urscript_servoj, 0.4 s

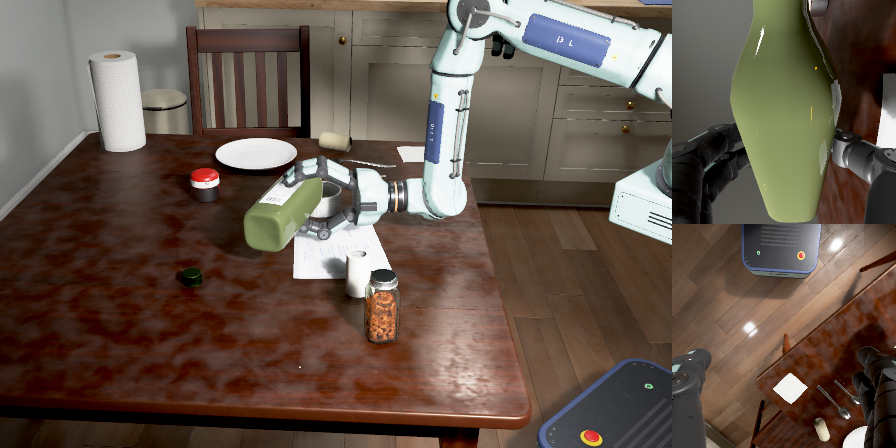R joints -41 36 -7 88 -36 81 -73, 530 49 328, 0 0 -100, 0 100 0, 152, tips 0 -92 177, 15 90 178, -15 90 178. L joints 13 64 -25 110 63 -107 38, 623 622 99, 63 78 -1, 0 -1 -100, 70, tips 0 52 176, 15 -41 178, -15 -41 178. Torso joints 498. Camera -348 1399 696, 66 -60 -46, -67 -74 1
servoj([-0.7149, 0.6222, -0.1260, 1.5336, -0.6350, 1.4221, -1.2668]) # right
rq_move(0) # right
set_thumb([0.000, -0.092, 0.177]) # right
set_index([0.015, 0.090, 0.178]) # right
set_middle([-0.015, 0.090, 0.178]) # right
servoj([0.2236, 1.1236, -0.4379, 1.9216, 1.0949, -1.8614, 0.6647]) # left
rq_move(137) # left
set_thumb([0.000, 0.052, 0.176]) # left
set_index([0.015, -0.041, 0.178]) # left
set_middle([-0.015, -0.041, 0.178]) # left
set_torso([0.498])

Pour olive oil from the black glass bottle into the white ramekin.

servoj([-0.7147, 0.6201, -0.1259, 1.5368, -0.6345, 1.4197, -1.2658]) # right
servoj([0.2180, 1.1237, -0.4438, 1.9231, 1.1051, -1.8747, 0.6555]) # left
rq_move(162) # left
set_thumb([0.000, 0.020, 0.170]) # left
set_index([0.015, -0.019, 0.173]) # left
set_middle([-0.015, -0.019, 0.173]) # left
